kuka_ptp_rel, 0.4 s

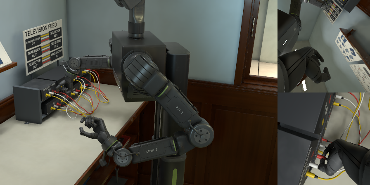R joints -34 53 34 91 72 -63 121, 371 -566 141, 77 40 -50, -32 -44 -84, 1, tips 15 28 90, 16 47 92, 5 37 56, -8 35 50, -18 34 46. L joints -49 10 1 126 -24 59 -43, 286 155 291, 91 3 41, 17 89 -43, 11, tips 14 -23 91, 14 -56 92, 6 -37 63, -8 -34 56, -18 -33 50. Torso joints 842. Base. Camera 345 1395 892, -20 -91 -36, -98 21 3

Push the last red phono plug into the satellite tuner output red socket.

R: PTP_REL {A1 0.70, A2 0.32, A3 -0.62, A4 -0.73, A5 0.14, A6 0.12, A7 -0.20}
R: GRIP(0.0)
